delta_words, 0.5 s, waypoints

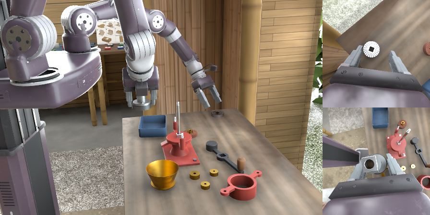R -74 306 899, -7 82 56, 99 1 11, 58. L 209 492 1364, 40 82 -41, -71 0 -70, 76. Base. Camera 552, -2 35 94, 100 5 0

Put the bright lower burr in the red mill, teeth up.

R near 1 tipaway 0 close 11 L right 10 up 1 away 15 ccw 2 B500500500
